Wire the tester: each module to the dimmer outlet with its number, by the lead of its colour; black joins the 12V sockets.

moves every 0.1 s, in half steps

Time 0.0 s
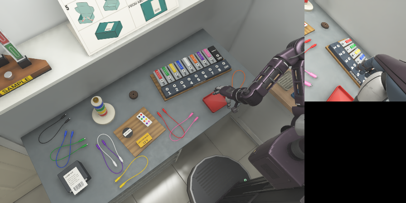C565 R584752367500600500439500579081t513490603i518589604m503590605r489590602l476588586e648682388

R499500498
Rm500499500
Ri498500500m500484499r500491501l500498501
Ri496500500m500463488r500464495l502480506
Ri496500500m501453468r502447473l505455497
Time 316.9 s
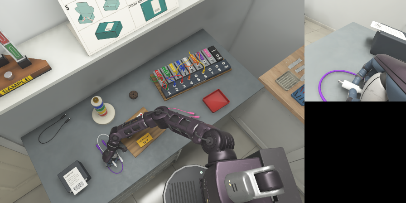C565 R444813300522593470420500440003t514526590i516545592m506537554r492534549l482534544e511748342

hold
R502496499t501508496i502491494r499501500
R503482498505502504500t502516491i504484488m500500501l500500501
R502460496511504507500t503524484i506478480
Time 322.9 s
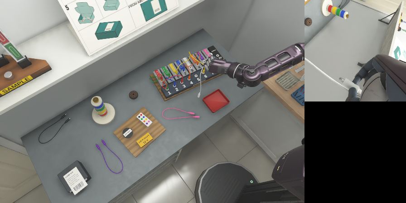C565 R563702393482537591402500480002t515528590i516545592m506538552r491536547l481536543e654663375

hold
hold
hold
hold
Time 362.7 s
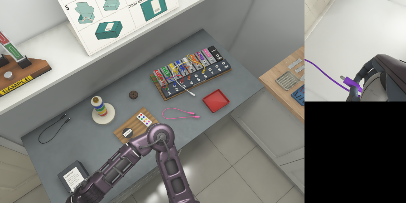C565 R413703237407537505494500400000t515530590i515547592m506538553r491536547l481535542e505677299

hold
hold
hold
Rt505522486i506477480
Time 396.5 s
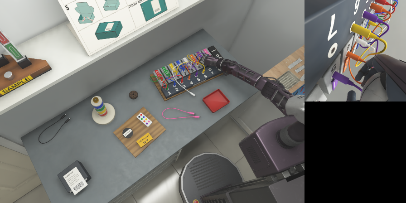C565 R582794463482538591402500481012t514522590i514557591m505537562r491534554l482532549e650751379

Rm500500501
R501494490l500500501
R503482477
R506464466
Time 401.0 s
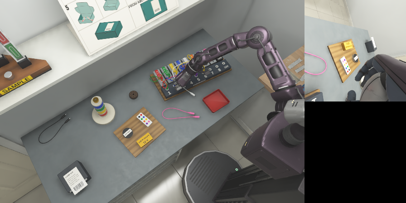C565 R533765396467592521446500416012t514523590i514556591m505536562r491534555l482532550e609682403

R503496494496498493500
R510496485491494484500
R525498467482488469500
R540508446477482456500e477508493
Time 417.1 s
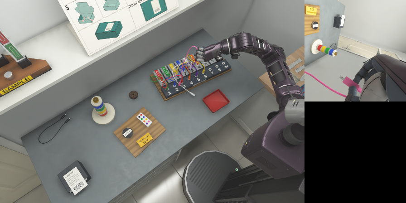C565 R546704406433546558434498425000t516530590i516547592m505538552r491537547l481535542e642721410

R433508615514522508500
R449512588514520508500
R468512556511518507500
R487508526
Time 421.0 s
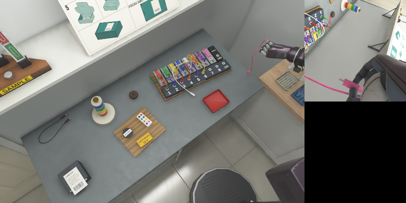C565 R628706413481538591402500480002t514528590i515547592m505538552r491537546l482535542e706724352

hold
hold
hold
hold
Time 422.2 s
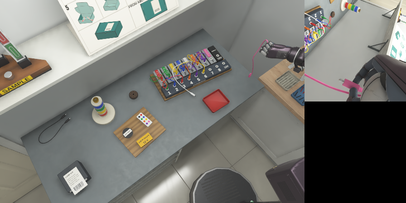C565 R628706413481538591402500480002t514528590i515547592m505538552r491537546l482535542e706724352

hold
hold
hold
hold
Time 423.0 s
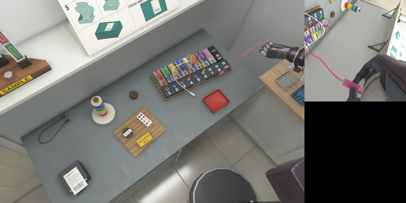C565 R628706413481538591402500480002t514528590i515547592m505538552r491537546l482535542e706724352

R490530492
R484564488
R479586487
R466600494t502512494
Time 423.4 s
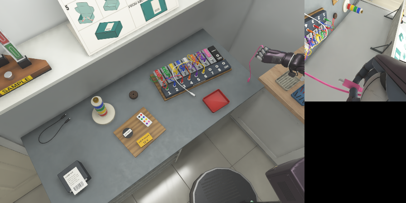C565 R626713412481538591402500480002t514528590i515547592m505538552r491537546l482535542e706730350

R452592505
R431572529
R412552547
R402536562t502513493i503487491
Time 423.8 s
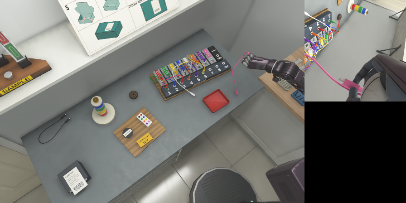C565 R614731416481538591402500480002t514528590i515547592m505538552r491537546l482535542e697738351

R396528568t502516491i503485489
R397524569t503518489i504483487
R397522569t503520488i504481485
R399522566t504522486i505480483
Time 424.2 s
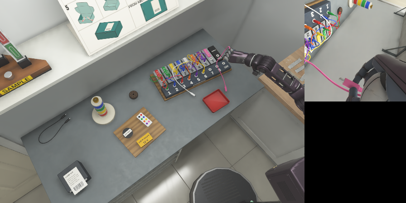C565 R595736429481538590402500480001t514529590i516547592m505538552r491537546l482535542e676737357

R408520561t504524484i505478481
R429514546
R453506530
R478500513
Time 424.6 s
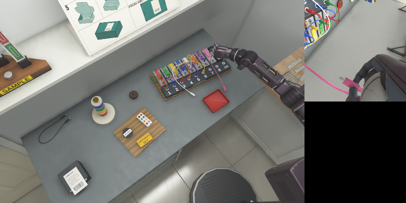C565 R581740439481538591402500480001t515529590i516547592m505538552r491537546l482535542e658730359

Rt503522485i505479482
Rt502518489i504483486l500501500
Rt502513493i503486490m500500499l500501499
Rt501510495i502488492
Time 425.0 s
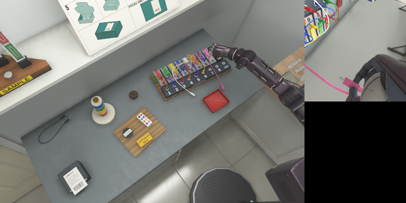C565 R580740440481538591402500480001t515529590i516547592m505538552r491537546l481536542e657729359

Rt501511495
Rm500500501l500500501
R498496497
hold
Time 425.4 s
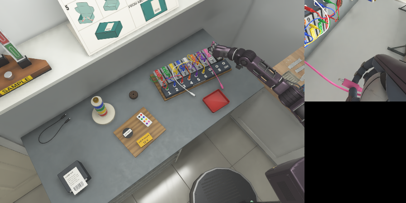C565 R580740440481538591402500480002t515528591i517547592m505538552r491537546l481536542e657729359

hold
hold
hold
hold
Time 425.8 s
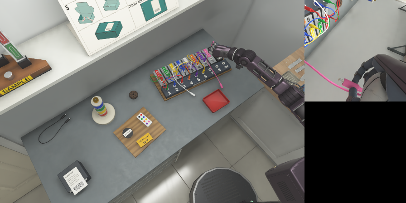C565 R580740440481538591402500480002t515528591i517547592m505538552r491537546l481536542e656729359

hold
hold
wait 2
R498508497
R500522496
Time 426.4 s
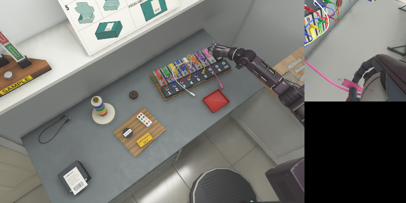C565 R580740440481538591402500480002t514528591i517547592m505538552r491537546l481536542e656729359

R500552496
R501572497t503512494i501489492r500500501l501499500
R498574497
R498554497
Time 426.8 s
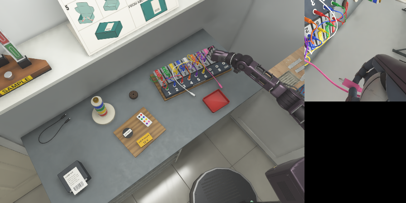C565 R580751440481538591402500480002t516528590i516547591m505538552r491536547l481535543e655734357

R498530497
hold
hold
hold
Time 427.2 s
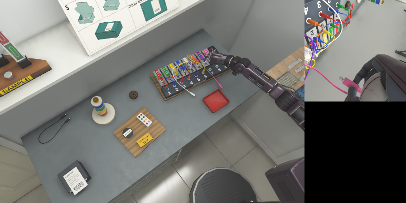C565 R580755440481538591402500480002t516528590i516546591m505538552r491537547l482535543e655735356

hold
hold
hold
hold
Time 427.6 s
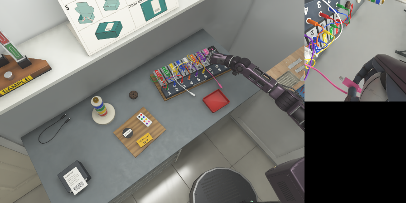C565 R580755440481538591402500480002t516528590i516546591m505538552r491537547l482535543e655735356

R500498496 B501500501
R503498494500502500500 B502499502
R507500492 B503498504
R511500491502504499500 B504496505
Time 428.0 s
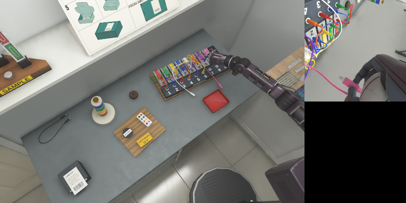C565 R580755440482538591402500480002t516528590i516546591m505538552r491537547l482535543e655736357

R514498487 B506496507
R517498485500504500500 B507495508
R519500484500504500500t500512494 B509494509
R520498483500504500500 B509493510
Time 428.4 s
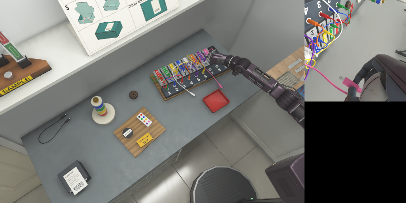C565 R580755440482538591402500480002t516528590i516546591m505538552r491537547l482535543e658739360

R524498481500504500500 B510493512
R528498481500506500500 B511493513
R528498477500506500500 B513492514
R531500477500508500500 B513491515
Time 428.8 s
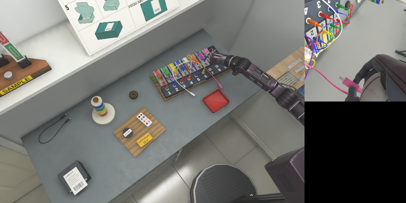C565 R580755440482538591402500480002t516528590i516547591m505538552r491537547l482535543e661744364

R533498476500508500500 B513491516
R534498475500508500500 B514490516
R536496474502506499500 B515490516
R533500474502506499500 B515490517
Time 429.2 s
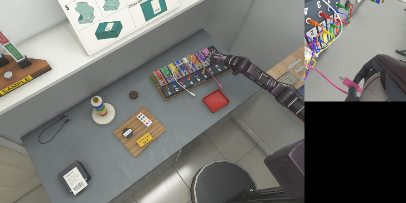C565 R580755440482538591402500480002t516528590i516547591m505538552r491537547l482535543e664749369

R535500477500508500500 B515491517
R533498474500508500500 B515490517
R535498473500508500500 B515490517
R534500475500508500500 B514490517
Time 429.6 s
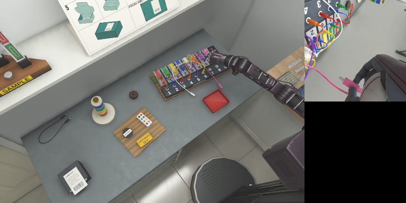C565 R580755440482538591402500480002t516528590i516547591m505538552r491537547l482535543e666754374

R535500477500508500500 B513491516
R533498476502506499500 B513491515
R531498477502506499500 B512492514
R526498478500506500500 B512492514
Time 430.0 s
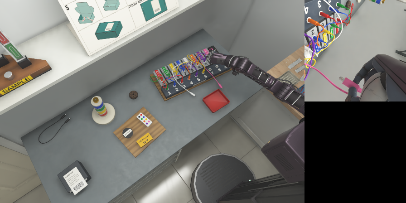C565 R580755440482537591402500480002t516528590i516547591m505538552r491537547l482535543e668757379

R526500478500506500500 B511492513
R525498483500506500500e516516484 B510493511
R522500482 B509494510
R519498484500504500500 B508495509
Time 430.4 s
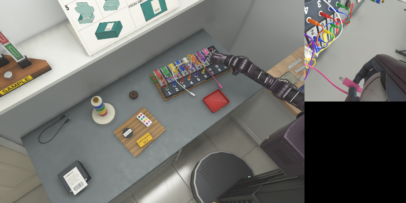C565 R581755440482538591402500480002t516528590i516547591m505538552r491537547l482535543e668760382

R514498485 B507495508
R514498487500504500500 B506496507
R511498491 B504497505
R508498493 B503498503
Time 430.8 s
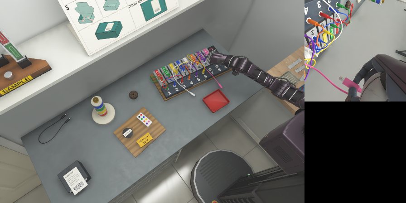C565 R580755440482538591402500480002t516528590i516547591m505538552r491537547l482535543e668761384

Rt499512494
hold
hold
hold
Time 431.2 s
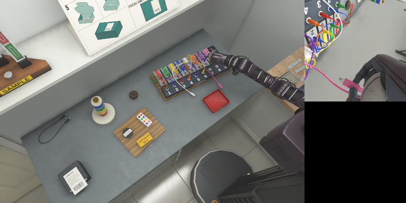C565 R581755440482538591402500480002t514528590i516547591m505538552r491537547l482535543e668761385

hold
hold
hold
hold
R504496511
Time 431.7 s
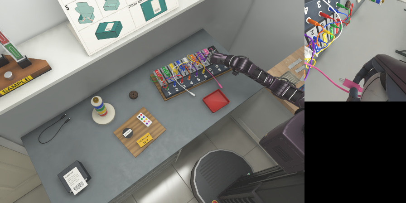C565 R581755440482538591402500480002t514529590i515547591m505538552r491537547l482535543e668761385

R513496530
R525502562
R534514589
R540538604
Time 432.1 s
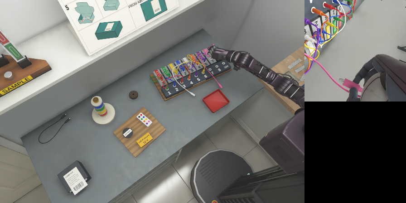C565 R584756450482538591402500480002t514529590i515547591m505538552r491537547l482535543e672757389

R539560602
R531588581t502514493i503486491
R523604559t503517491i504484489
R514614531t503519489i504482487
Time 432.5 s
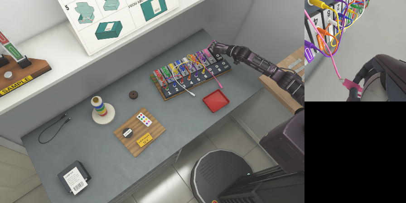C565 R591771467482538591402500480002t514529590i515547592m505538552r491537547l482535543e673752392

R508610514t504521486i505481484
R503594501t504523485i505479482
R501576497t504524484i506478481
R498550497
